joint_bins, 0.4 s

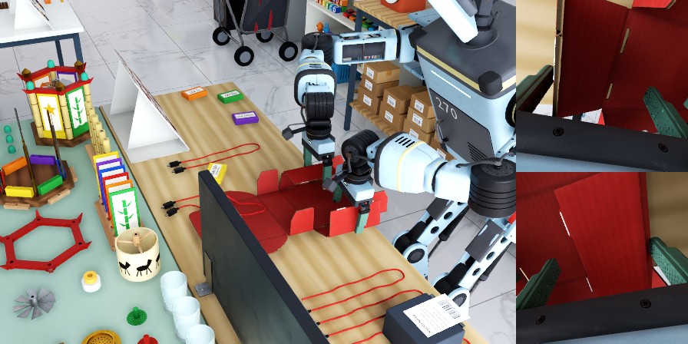R joints 112 25 -92 96 87 -81 72, 504 -63 82, 1 10 -100, -1 -100 -10, 109. L joints 114 33 -95 100 89 -78 67, 503 119 81, 0 -10 -99, 1 -99 10, 110. Torso joints 408. Base. Camera 1136 1114 987, -30 -77 -56, -94 35 1

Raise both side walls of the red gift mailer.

144 147 130 139 144 115 120 208 143 147 132 136 142 113 116 209 129 128 128 128
